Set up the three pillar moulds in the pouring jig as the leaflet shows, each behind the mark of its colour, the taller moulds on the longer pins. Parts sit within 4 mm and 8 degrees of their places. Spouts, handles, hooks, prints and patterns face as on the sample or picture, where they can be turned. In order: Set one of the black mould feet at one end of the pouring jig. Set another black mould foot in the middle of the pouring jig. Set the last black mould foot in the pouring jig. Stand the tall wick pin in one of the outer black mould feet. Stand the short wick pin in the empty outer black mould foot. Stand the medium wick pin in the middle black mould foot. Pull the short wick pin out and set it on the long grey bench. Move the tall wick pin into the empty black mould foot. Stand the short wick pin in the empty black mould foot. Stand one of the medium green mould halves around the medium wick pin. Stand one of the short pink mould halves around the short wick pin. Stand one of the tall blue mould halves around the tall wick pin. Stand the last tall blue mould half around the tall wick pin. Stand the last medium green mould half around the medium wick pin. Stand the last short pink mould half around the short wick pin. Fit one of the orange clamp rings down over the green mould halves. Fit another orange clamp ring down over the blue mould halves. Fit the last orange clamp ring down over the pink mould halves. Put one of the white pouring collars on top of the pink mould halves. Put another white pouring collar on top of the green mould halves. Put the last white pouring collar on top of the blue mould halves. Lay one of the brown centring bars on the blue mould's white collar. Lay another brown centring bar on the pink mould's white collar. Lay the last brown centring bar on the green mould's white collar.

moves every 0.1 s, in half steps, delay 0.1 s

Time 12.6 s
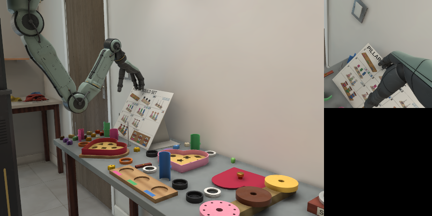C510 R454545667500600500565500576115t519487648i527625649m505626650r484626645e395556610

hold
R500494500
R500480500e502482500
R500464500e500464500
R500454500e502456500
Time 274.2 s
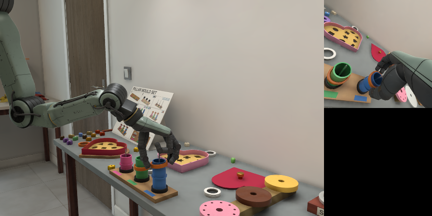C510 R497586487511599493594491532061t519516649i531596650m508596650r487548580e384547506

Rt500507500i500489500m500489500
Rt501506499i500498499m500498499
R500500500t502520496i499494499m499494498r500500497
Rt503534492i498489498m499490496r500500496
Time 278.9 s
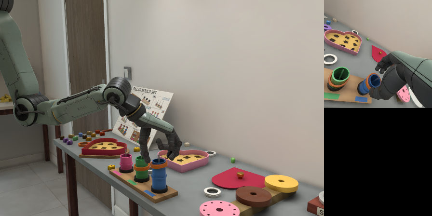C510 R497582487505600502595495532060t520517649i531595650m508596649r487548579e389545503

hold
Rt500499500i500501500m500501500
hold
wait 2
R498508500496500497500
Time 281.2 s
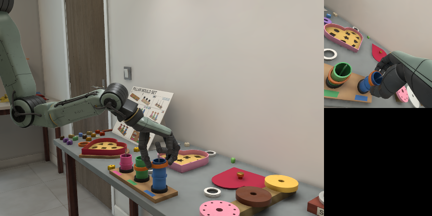C510 R496586487510599495594493533049t520522649i531590650m508591650r487548576e385547505

Rr500500497
Rr500501497
Rr500501497
hold
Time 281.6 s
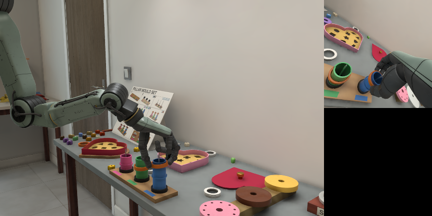C510 R496586487510599495594493533049t520522649i531590650m508590649r487549573e385547505

R500500498503500505500r500501497
R502502498505500507500
R502504498507500508500
R500504498507500508500r500501498
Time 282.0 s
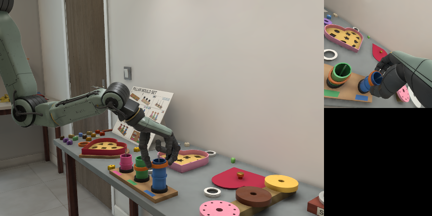C510 R497586486507600497594494533049t520522649i531590650m508590649r487550569e387546504

R500504498505500507500
R500506500503500507500
hold
hold
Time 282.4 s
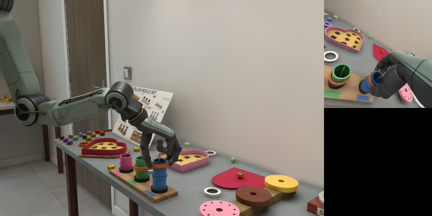C510 R497586486502600501594497533049t520522649i531590650m508590649r487551567e390545503

hold
Rt501518497i499491499m500492499
Rt500501500i500499500m500499500
Rt500499500i500501500m500501500
hold
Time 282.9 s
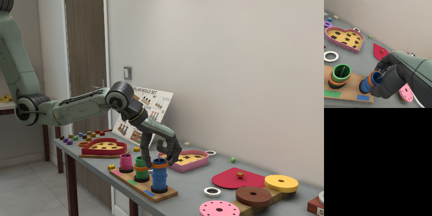C510 R497586486502600501594498533051t520520649i532591650m508591649r487551567e390545503

Rt500500499i500501500m500501500
Ri500501500m500501500
Rt500496500i500505500m500505500r500500501
Rt500495500i499505500m500506500r500498506
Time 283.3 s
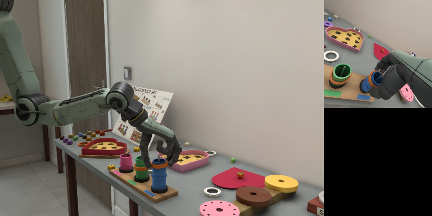C510 R497587486501600501594498533054t520519648i532592650m508593649r487551567e390545503

Rt500496501i499503500
Rt500499500i499500500m500501501r500499506
Rt500501500m500498501r500499507
Rt500502500i500499500r500499506
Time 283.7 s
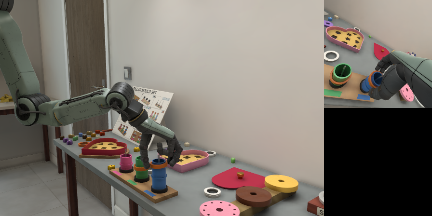C510 R497587486501600501594499533063t520515649i531596650m508598650r487549574e390545503

Rm500498500
Rr500500502
hold
R500494500
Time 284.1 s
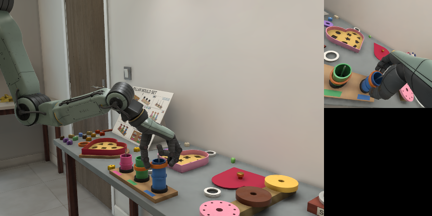C510 R497587486501600501594499533060t520517649i531596650m508596650r487548579e390545503

R500486500500500498500
R500482500501500496500
R498480500501500494500
R498482500501500494500
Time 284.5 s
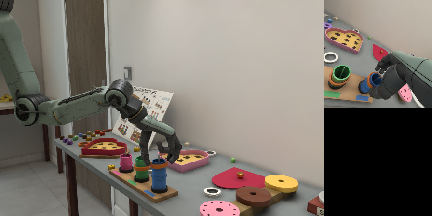C510 R497584486503600501594496533060t520517649i531596650m508595650r487548580e390545503

hold
hold
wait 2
Rt500499500i500501500m500501500
hold
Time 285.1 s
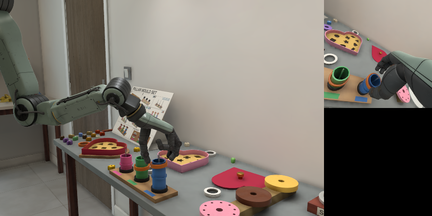C510 R497582486505600502594494533060t520517649i531596650m508596650r487548580e389545503

hold
Rm500501500
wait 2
R500508500496500499500
R498514502493500496500
R497516504493500496500
R498514502493500496500
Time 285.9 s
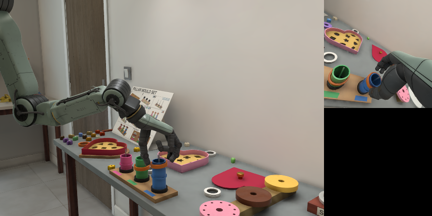C510 R497584486506600499594494533062t520516649i531596650m508597650r487548580e388546503

R500510500
R500504500
hold
hold
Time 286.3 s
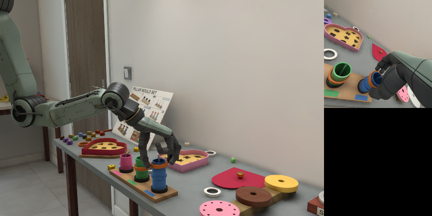C510 R497586486508600496594494533062t520516649i531596650m508597650r487548580e386547505

Rt500503500i500496500m500496500
Rt500507500i500493500m500493500
Rt500510500i500490500m500490500
Rt500511500i500489500m500489500
Rt500505499i499497499m500498499
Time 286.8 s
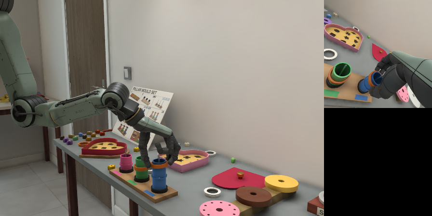C510 R497586486508600496594494533053t520520649i531591650m508591650r487548580e386547505

Rt501519496i499493498m500494497r500500497
Rt502532492i498488497m500489495r500500496
Rt503534491i498484497m499485495
Rt503534491i498481496m499483495r500500496
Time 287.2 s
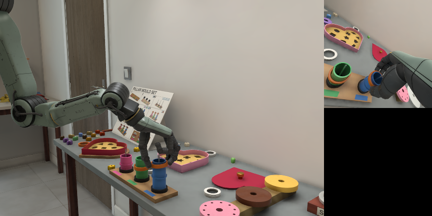C510 R497586486508600496594494533050t520522649i531591650m508590650r487548577e386547505

hold
Rr500500497
Rr500501497
hold
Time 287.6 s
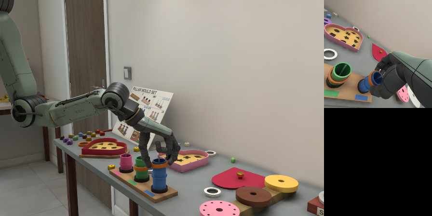C510 R497586486508600496594494533049t520522649i531590650m507590650r487548573e386547505

Rt502533491r500501497
hold
Rr500501497
R500500498504500503500
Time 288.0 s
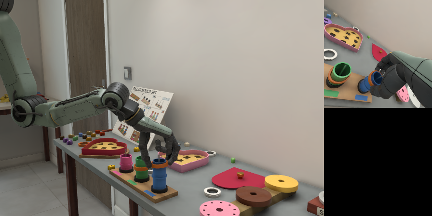C510 R497586486508600496594494533049t520522649i531590650m507590650r487550570e386547505

R502502498505500507500
R502504498507500508500r500501499
R502504498507500508500
R500504498505500507500
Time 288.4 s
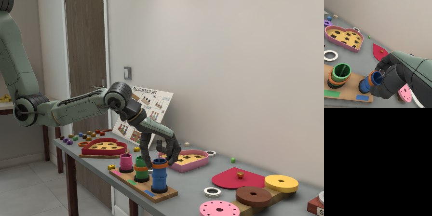C510 R497586486504600500594496533049t520522649i531590650m507590649r487551568e389546503

R498504500503500505500
hold
hold
hold
R500510500501500504500
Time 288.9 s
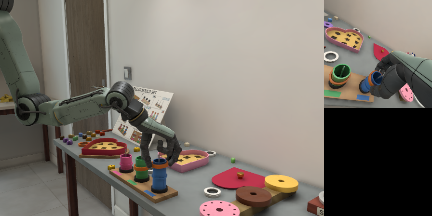C510 R497586486502600502594498533049t520522649i531590650m507590649r487551567e391545502

R500514500503500505500
R500518500503500505500
R498522500503500505500
R498526500503500507500
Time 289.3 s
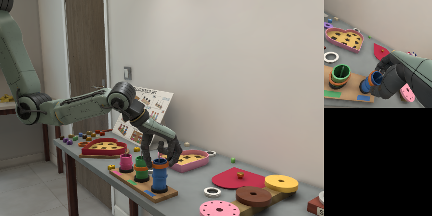C510 R497587486500600503594499533049t520522649i531590650m507589649r487551567e392544502

R498528500503500507500
R496530501
hold
hold
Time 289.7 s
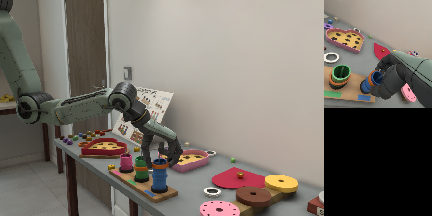C510 R497587486498600505594500533049t520522648i531590650m507589648r487551567e393543501

hold
R498514502
R496504501
R498504500
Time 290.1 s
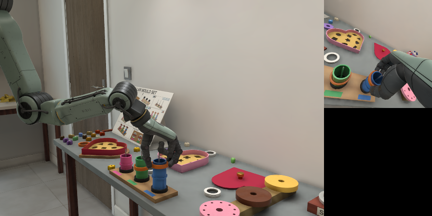C510 R497587486498600505594501533049t520522648i531590650m507589649r487551567e393543501

hold
hold
R498506502
hold
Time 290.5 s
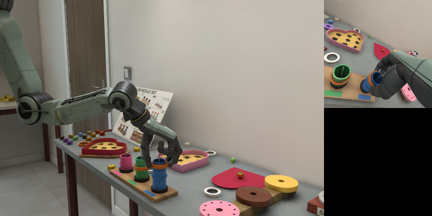C510 R497586486498600505594501533049t520522648i531590650m507589649r487551567e393544501

Rt502526495i499487498m500488498
Rt500509499i500496500m500496500
Rt500499500i500501500m500500499
Rm500500499
Ri500501500m500501500
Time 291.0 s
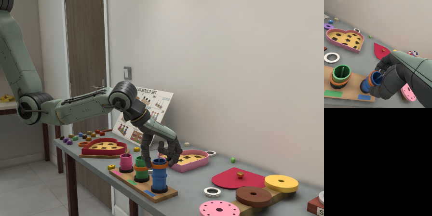C510 R497586486498600505594501533051t520520649i531591650m507590649r487551567e393544501

Rt500500499i500501500
Rt500498500i500503500m500503501
Rt500496500i500505500m500505500
Rt500496500i500503500
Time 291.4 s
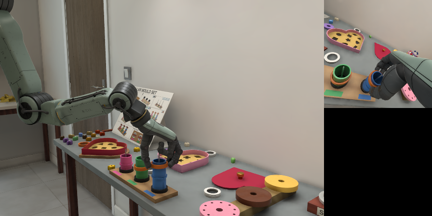C510 R497587486497600505594501533055t520518648i531593650m507592649r487551567e393544501

Ri500501500m500502500r500499503
Rt499500500r500497507
Rm501499501r500497508
Rt500502501r500498508
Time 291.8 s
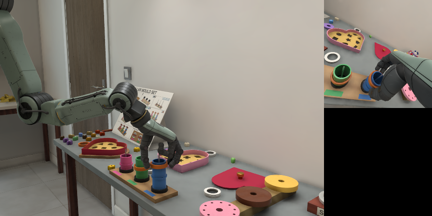C510 R497587486497600505594501533062t520515648i531595650m507596649r487550570e393544501

Rr500500506
Rt500501500
R500498500
R500492500
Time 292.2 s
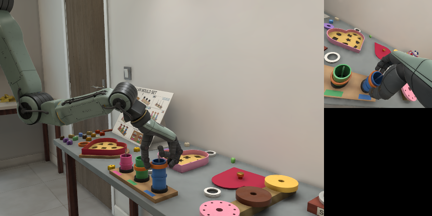C510 R497587486497600505594501533059t520517649i531595650m508595650r487548579e393544501

R500486500498500498500
R500484500497500493500
R500482502498500491500
R500484502498500491500
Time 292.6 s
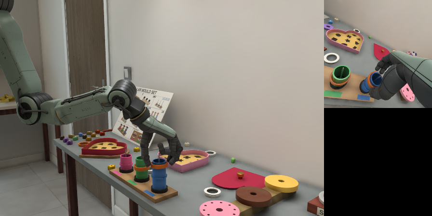C510 R497585486499600504594499533059t520517649i531595650m508595650r487548579e392544501

R502488502498502491500
R502494500
R500498500
hold
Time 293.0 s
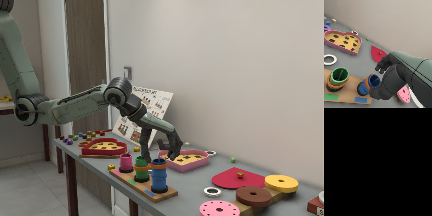C510 R498582486505600503595494532059t520517649i531595650m508595650r487548579e390545502

hold
R496502499498498500500t500503500i499496500m500496500
R492502498t500505500i499495500m500495500
R494502499i500495500m500495500
Rt500504500i500495500m500495500
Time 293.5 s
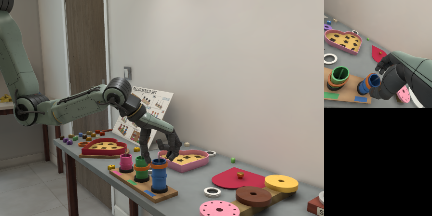C510 R497582486505600502594494533054t520519649i531592650m508592650r487548579e389545502

Rt500504500i500495500m500496500
hold
R500506500t500499500i501500500m500499500
R498514500t500506499i500497499m500496499r500500499
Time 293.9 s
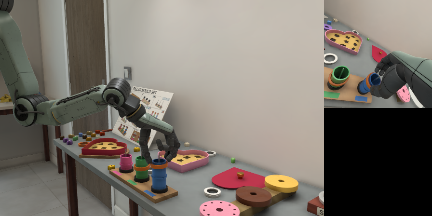C510 R497582486505600502594494533044t520524649i530587650m508587650r487548579e389545502

R498518500t500501500i500500501m500500501r500500501
R496526501t500502500i500499500m500499500
R496534501t500504500i500498500m500498500r500500499
R498540502r500500497
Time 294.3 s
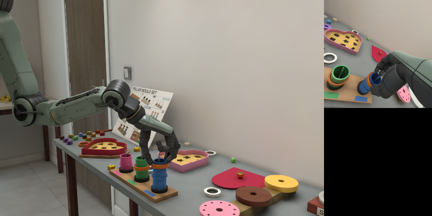C510 R497584486507600502594493533042t520525648i531587650m508586649r487548580e388546503

R498548502r500500496
R498552502r500500497
R498542502t501506499r500501498
Rt501508499i499496499r500501498
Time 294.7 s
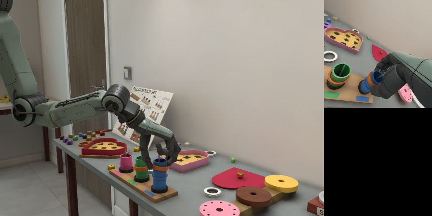C510 R497587486507600502594492533044t519523649i531587650m508586648r487549576e388546503

Rt501509499i499495499m500496501
Rt501510499i499494499
Rt501511499m500495501r500500499
Rt501512499i499493499m499494501
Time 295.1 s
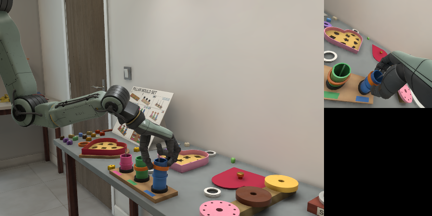C510 R497587486508600502594492533044t519524648i531588650m509587648r487550574e388546503

Rt501513498r500500499
Rt501514498i499492499m500493500r500500499
R494536499
R494544499t502515498i499491499m500492500r500500499
R492550500t502516497r500501498
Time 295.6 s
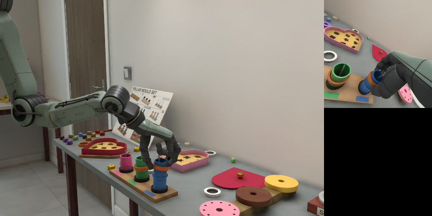C510 R497587486508600502594492533044t519525648i531587650m508587648r487550573e388546503

R492554500t501518497i498490499m499491500
R492558498i498490498r500501498
R490562498t501519496i498489498m500490499
R490560498t501520496r500500498
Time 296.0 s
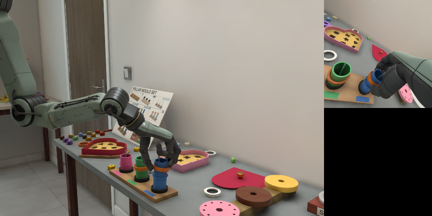C510 R497589486509600502594491533043t520525648i531587650m508587648r487551571e387546503

Rt502522496i498488498
R492548500m500489500r500501498
R496524501t502523495m500489499
R498516502t502524494i498487497m500488499
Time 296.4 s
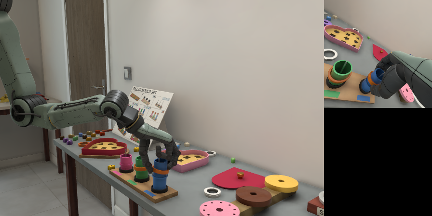C510 R497590486509600502594491533043t520525648i531587650m508587647r487551569e387546503

R498516502
Rt502522495i499488498m500490499
Rt501520496i499490498m500491499r500500499
Rt501519496m500492499
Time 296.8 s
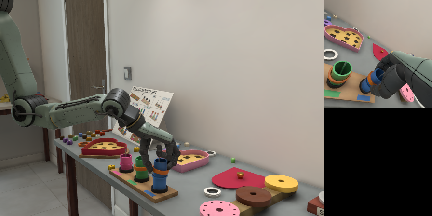C510 R497590486507600502594493533042t520525648i531587650m508586648r487552568e387546503

Rt501517497i498491499
Rt501516497i498492499m500493500
R498512502t501515498m500494500
R498504500t501514498i499493499
R498500498t501513498m500495500
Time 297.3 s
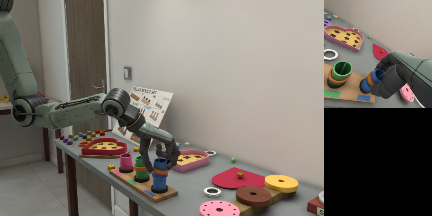C510 R497590486507600502594493533043t519524649i531587650m508585648r487552567e387546503

R498500500t501511498i499494499m500496500
Rt501509499i499495499m500497500
Rt501507499i499496499
Rt500506499i499497499m500498500
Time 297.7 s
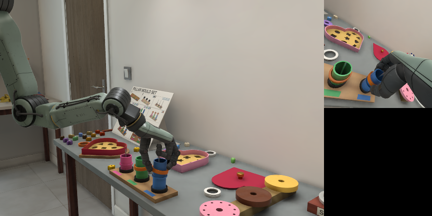C510 R497589486506600502594494533044t520524649i531587650m508586649r487552567e388546503

Rt500505499r500500501
Rr500499502
Rt501508499i499496500m500497500
Rt500504500i500498500m500499500r499500500
Rt500501500i501500500m500500501r500501499
Rt500499500i500501500m500501500
hold
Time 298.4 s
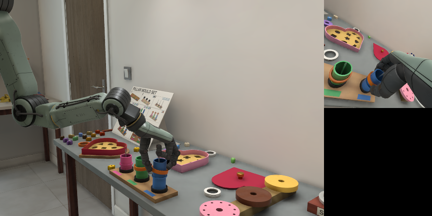C510 R496589486506600502594494533045t520523649i532588650m508586649r486552568e388546503

Rt500499500i499501500m500501500
Rt500499500i500502500m500502500
Rt500498500
Rm500502500
hold
Rm500502501
hold
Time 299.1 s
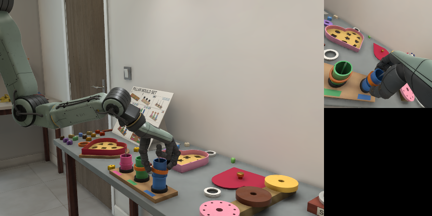C510 R496589486505600502594494533050t519520649i531591650m508589649r487552568e388546503

hold
Rm500501500
hold
Rm500500499
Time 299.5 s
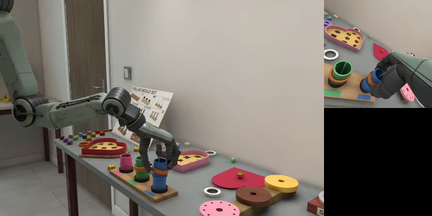C510 R496589486505600502594494533051t519520649i531591650m508590649r487552568e388546503

R500496500m500499500r500499501
R500488500t500501500r500498505
R500484500m500500501r500497508
R500484500r500498508
